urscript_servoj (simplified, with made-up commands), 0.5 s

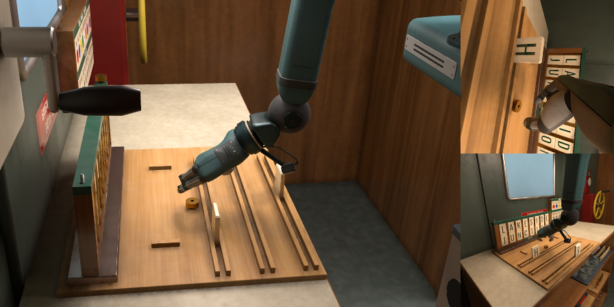R joints -84 71 102 -48 -58, 138 581 67, 56 42 -72, -60 80 0, 22, tips 15 21 124, 15 73 125, 6 43 74. Torso joints 866. Base. Camera -823 661 597, 89 -14 -43, -14 -99 3
servoj([-1.4718, 1.2362, 1.7869, -0.8436, -1.0166])
rq_move(196)
set_thumb([0.015, 0.021, 0.124])
set_index([0.015, 0.073, 0.125])
set_middle([0.006, 0.043, 0.074])
set_torso([0.866])
set_base([0.000, 0.000, 0.0000])

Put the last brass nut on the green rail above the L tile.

servoj([-1.4732, 1.2740, 1.7542, -0.8482, -1.0158])
rq_move(195)
set_middle([0.006, 0.044, 0.074])
set_base([0.000, 0.000, -0.0001])
